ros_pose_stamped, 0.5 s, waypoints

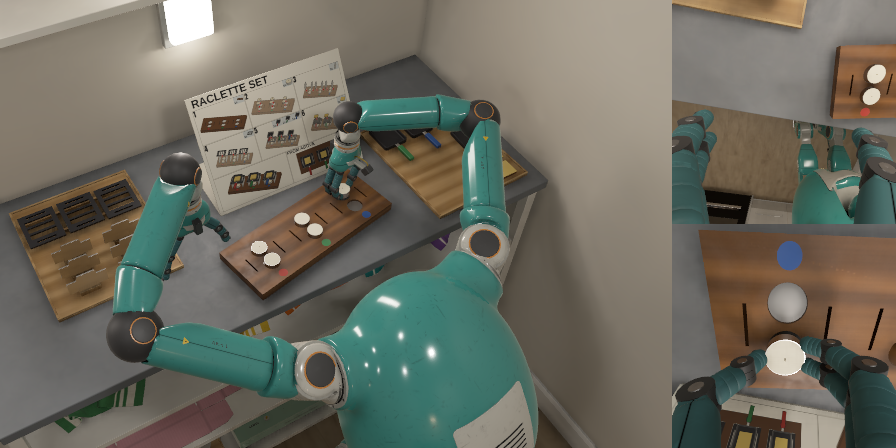R 511 -203 55, 1 0 -100, -17 99 0, 30, tips 0 -24 145, 12 23 147, -12 23 147. L 438 256 215, 0 0 -100, 0 -100 0, 126, tips 0 75 145, 12 -74 147, -12 -74 147. Base. Camera -447 658 1431, 48 -43 -76, -62 -78 4
right_pose: {position: {x: 0.5111, y: -0.2030, z: 0.0548}, orientation: {x: -0.084, y: 0.996, z: 0.000, w: 0.006}}
right_gripper: {position: 0.0299}
right_thumb: {thumb_x: 0.0000, thumb_y: -0.0241, thumb_z: 0.1451}
right_index: {index_x: 0.0115, index_y: 0.0228, index_z: 0.1467}
right_middle: {middle_x: -0.0115, middle_y: 0.0230, middle_z: 0.1467}
left_pose: {position: {x: 0.4375, y: 0.2560, z: 0.2154}, orientation: {x: 1.000, y: 0.001, z: 0.000, w: 0.000}}
left_gripper: {position: 0.1261}
left_thumb: {thumb_x: 0.0000, thumb_y: 0.0751, thumb_z: 0.1454}
left_index: {index_x: 0.0115, index_y: -0.0741, index_z: 0.1465}
left_middle: {middle_x: -0.0115, middle_y: -0.0741, middle_z: 0.1465}
base: {forward: 0.0000, left: 0.0000, turn_left: 0.000}

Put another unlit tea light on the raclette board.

right_pose: {position: {x: 0.5113, y: -0.2026, z: 0.0460}, orientation: {x: -0.084, y: 0.996, z: 0.000, w: 0.006}}
right_gripper: {position: 0.0150}
right_thumb: {thumb_x: 0.0000, thumb_y: -0.0120, thumb_z: 0.1414}
right_index: {index_x: 0.0115, index_y: 0.0132, index_z: 0.1443}
right_middle: {middle_x: -0.0115, middle_y: 0.0122, middle_z: 0.1437}
left_pose: {position: {x: 0.4376, y: 0.2560, z: 0.2153}, orientation: {x: 1.000, y: 0.001, z: 0.000, w: 0.000}}
